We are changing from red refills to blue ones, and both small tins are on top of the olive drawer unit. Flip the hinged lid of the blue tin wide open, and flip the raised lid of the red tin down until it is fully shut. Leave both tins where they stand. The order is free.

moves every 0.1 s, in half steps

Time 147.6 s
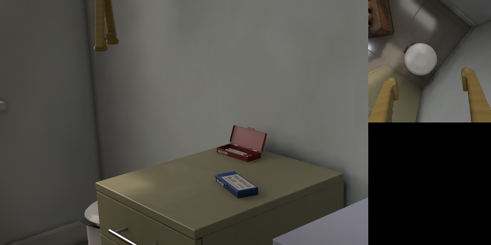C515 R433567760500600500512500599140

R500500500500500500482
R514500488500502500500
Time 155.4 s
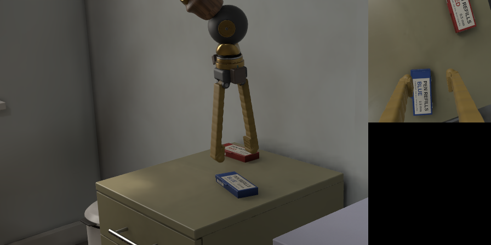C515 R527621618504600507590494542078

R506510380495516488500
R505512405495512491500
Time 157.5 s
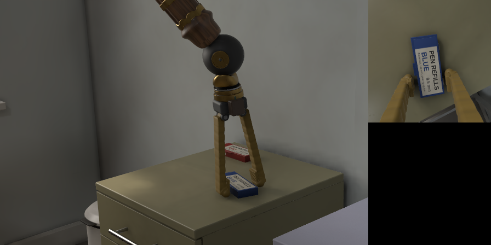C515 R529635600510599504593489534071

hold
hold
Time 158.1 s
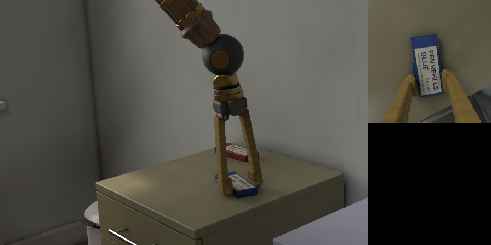C515 R529635600510599504593489535055

hold
hold
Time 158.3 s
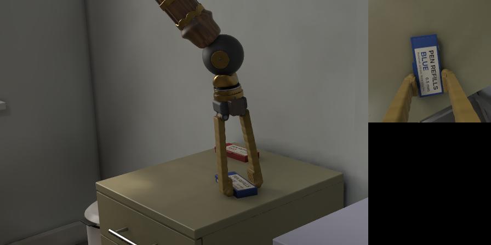C515 R529635600510599504593489535054

R500504500497500497500
R500502500486502491500
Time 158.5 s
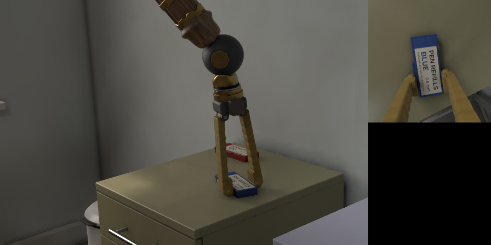C515 R529635600511599503593489535054

R500500500478502484500
R498502501495500491500
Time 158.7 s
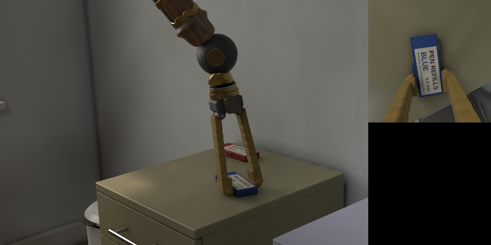C515 R529635600516599496593487535054

R498504501517498501500
R499504498529496506500
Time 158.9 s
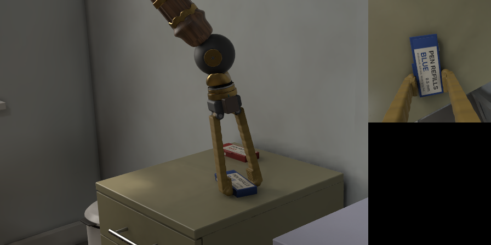C515 R529635600515599501593485534054

R500502500535494507500
R500500500538492507500
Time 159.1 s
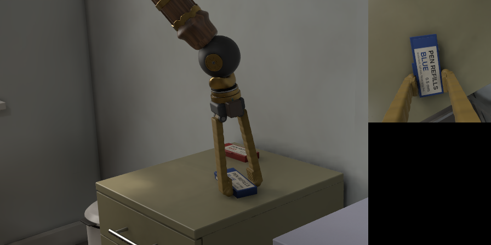C515 R529635600512598513593484534054

R500500500539492508500
R500502500520498501500
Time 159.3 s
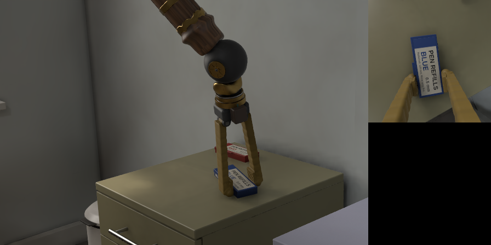C515 R529634600509596526592482535054

R500506500489502494500
R497508503471506488500
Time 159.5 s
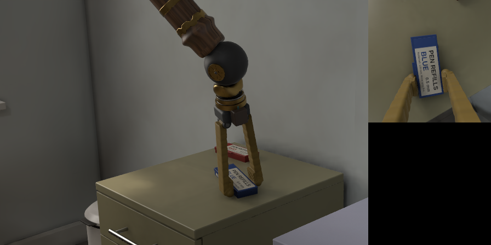C515 R529634600511597523592481535054

R498508501467508487500
R498506501469506490500
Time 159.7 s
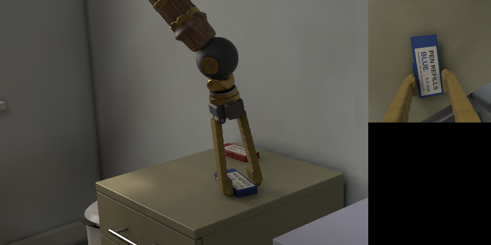C515 R529635600516598510592481535054

R498504501472506490500
R501502502481504490500
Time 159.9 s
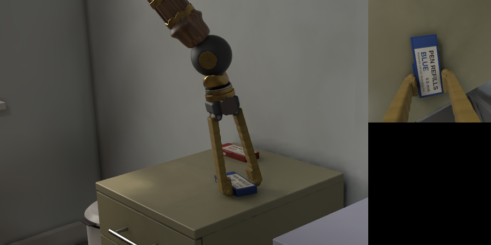C515 R528634600519598499592482535054

R500504503500498497500
R500506503518494505500
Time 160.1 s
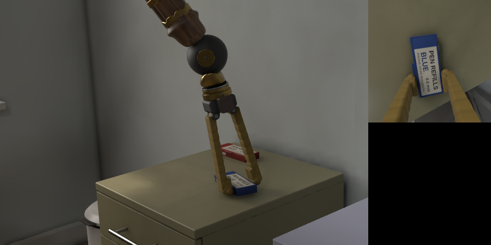C515 R528634600520598498592482535054

R500504500527492506500
R502502499529490506500
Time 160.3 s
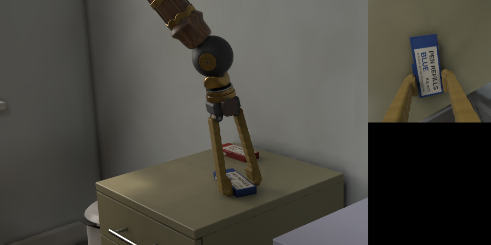C515 R528635600517598508592482536054

R502500499531490508500
R502500499531490508500
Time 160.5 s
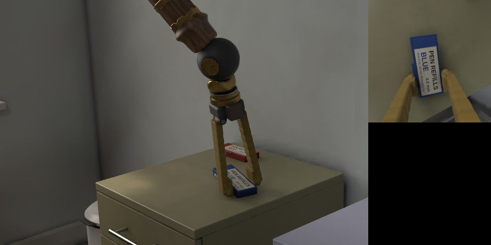C515 R528634600513597519591481537054

R500500500534490508500
R500500500534490508500
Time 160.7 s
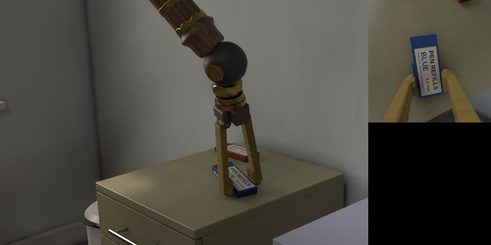C515 R528634600509595530590479538054

R498502501517492504500
R500508503492500497500
